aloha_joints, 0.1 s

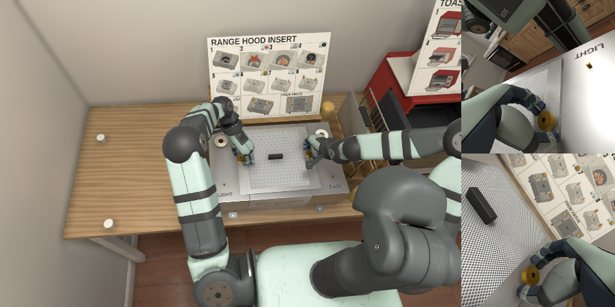R joints 147 14 30 129 30 14 -1, 465 -123 143, 0 -1 -100, 99 13 0, 36, tips 12 15 104, 20 63 105, 5 63 105, -8 34 54. L joints 129 11 15 84 -25 -70 -110, 462 118 146, -1 0 -100, 73 68 -1, 35, tips 13 -15 104, 20 -64 105, 5 -63 105, -9 -34 54. Torso joints 742. Base. Camera 23 198 975, 48 -5 -87, -8 -100 1
[2.244, 0.198, 0.257, 1.474, -0.442, -1.228, -1.915, 0.44, 0.013, -0.015, 0.104, 0.020, -0.064, 0.105, 0.005, -0.063, 0.105, -0.009, -0.034, 0.054, 2.563, 0.251, 0.527, 2.255, 0.522, 0.244, -0.012, 0.44, 0.012, 0.015, 0.104, 0.020, 0.063, 0.105, 0.005, 0.063, 0.105, -0.008, 0.034, 0.054, 0.742, 0.000, 0.000, 0.000]

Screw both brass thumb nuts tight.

[2.342, 0.325, 0.265, 1.678, -0.324, -0.917, -1.679, 0.44, 0.013, -0.015, 0.104, 0.020, -0.064, 0.105, 0.005, -0.063, 0.106, -0.009, -0.034, 0.056, 2.569, 0.394, 0.367, 2.203, 0.165, 0.108, -0.663, 0.44, 0.012, 0.015, 0.104, 0.020, 0.062, 0.105, 0.006, 0.063, 0.105, -0.008, 0.034, 0.055, 0.741, 0.000, 0.000, 0.000]
